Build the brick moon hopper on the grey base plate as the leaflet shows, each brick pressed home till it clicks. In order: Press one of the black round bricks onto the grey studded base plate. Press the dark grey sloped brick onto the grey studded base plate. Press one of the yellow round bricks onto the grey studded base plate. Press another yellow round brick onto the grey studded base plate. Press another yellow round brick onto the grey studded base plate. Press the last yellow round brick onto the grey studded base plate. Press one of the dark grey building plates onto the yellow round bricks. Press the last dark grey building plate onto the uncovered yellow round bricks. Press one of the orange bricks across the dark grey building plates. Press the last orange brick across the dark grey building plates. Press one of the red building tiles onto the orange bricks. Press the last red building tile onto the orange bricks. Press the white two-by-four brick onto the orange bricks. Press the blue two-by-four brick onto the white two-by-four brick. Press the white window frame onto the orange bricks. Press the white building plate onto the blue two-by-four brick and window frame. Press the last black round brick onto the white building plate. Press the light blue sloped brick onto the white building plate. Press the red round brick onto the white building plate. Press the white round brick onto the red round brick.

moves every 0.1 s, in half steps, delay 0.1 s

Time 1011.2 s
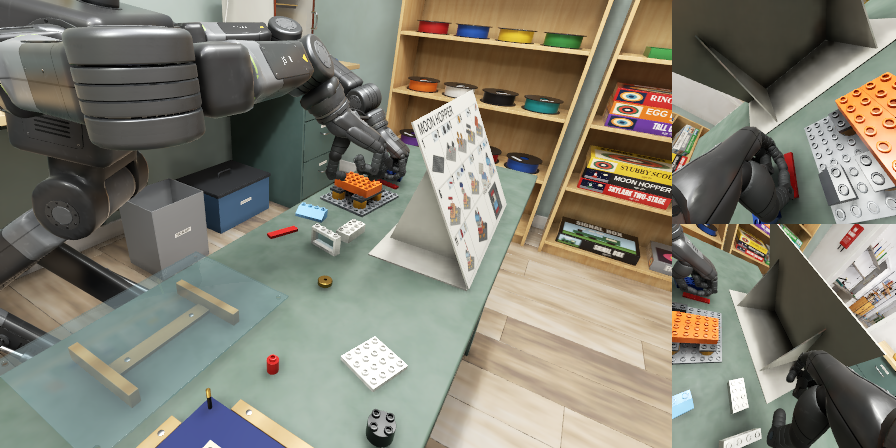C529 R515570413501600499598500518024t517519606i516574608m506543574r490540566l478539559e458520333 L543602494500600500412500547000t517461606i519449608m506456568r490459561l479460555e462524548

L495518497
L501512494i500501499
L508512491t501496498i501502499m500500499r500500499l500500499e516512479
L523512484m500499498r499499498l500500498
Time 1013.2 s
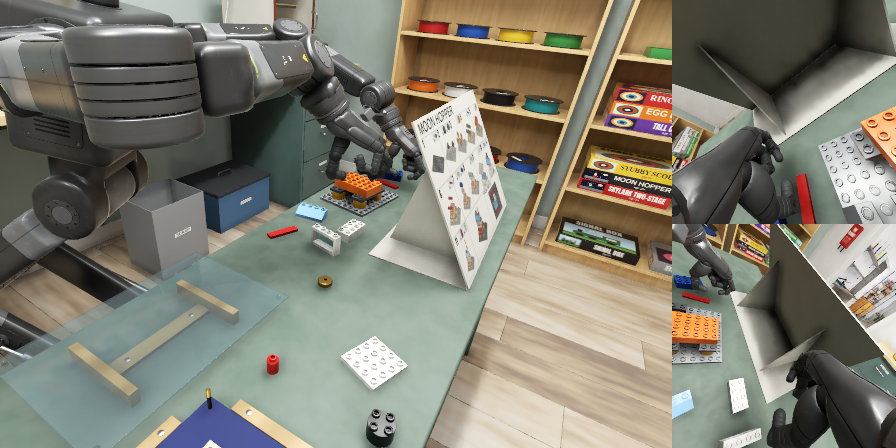C529 R515570413501600499598500518024t517519606i516574608m506543574r490540566l478539559e457520333 L552598490500600500412500547014t517474607i517432608m506456573r490460565l479461559e466524541

L496476497500496500500
L496458497500486500500e501476494
L495450497500472500500
L493458496502456500500
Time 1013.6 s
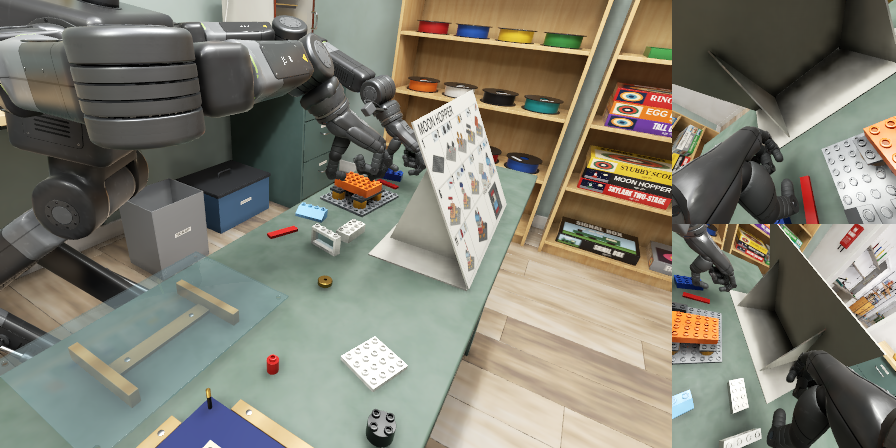C529 R515570413501600499598500518024t517519606i516574608m506543574r490540566l478539559e457520333 L552593490500600499410500543014t517474607i517432608m506456574r490460566l479461559e466521542

L495476497502444500500
L496492497502436500500
L495500497500434500500
L495500497500432500500
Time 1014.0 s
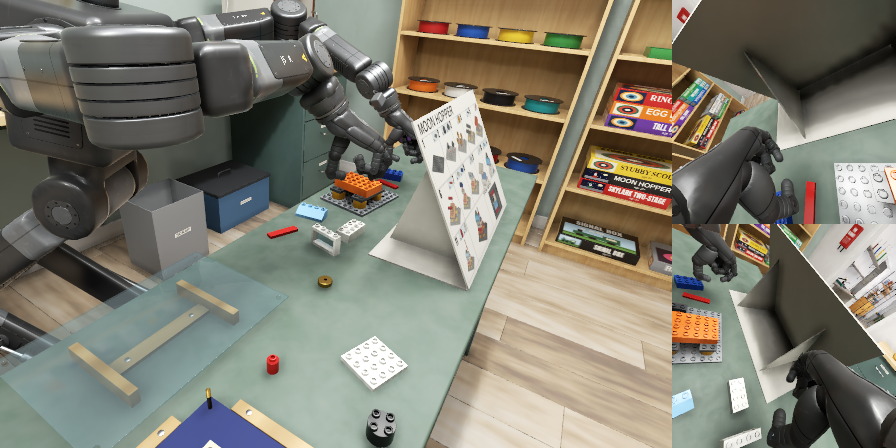C529 R515570413501600499598499518024t517519606i516574608m506543574r490540566l478539559e457520333 L551587490500600500400500509014t517474607i517432608m506456574r490460566l479461559e467512538

L495500497500432498500e524514460
L495500497500432500500
L494502499500434500500
L496502497500436500500
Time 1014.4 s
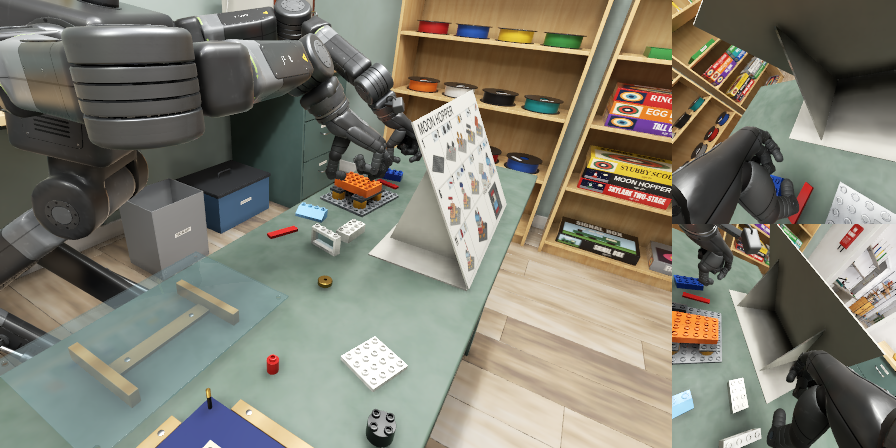C529 R515570413501600499598499518024t517519606i516574608m506543574r490540566l478539559e457520333 L551587490500600500407500463014t517474607i517432608m506456574r490460566l479461559e470512531

L495502497502444500500
L495504497500458500500
L496508499500474500500
L496518499
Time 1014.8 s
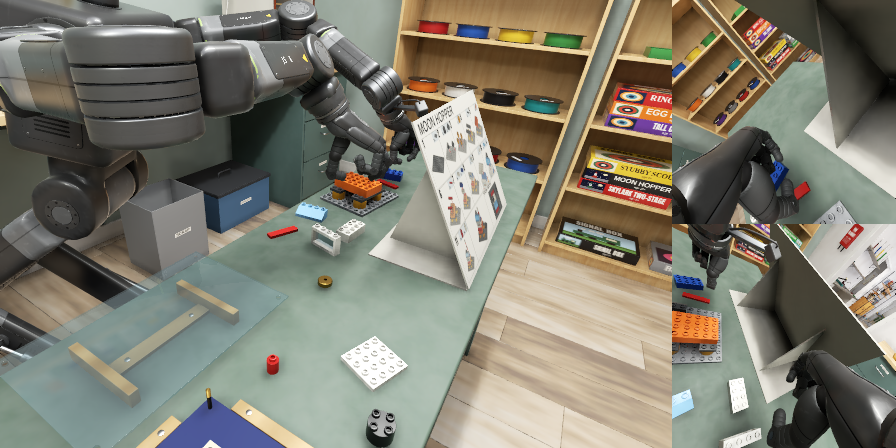C529 R515570413501600499598500518024t517519606i516574608m506543574r490540566l478539559e458520333 L551587490500600500428500430014t517474607i517432608m506456574r490460566l479461559e474513522

L496520497
L498516498
L498510500
hold
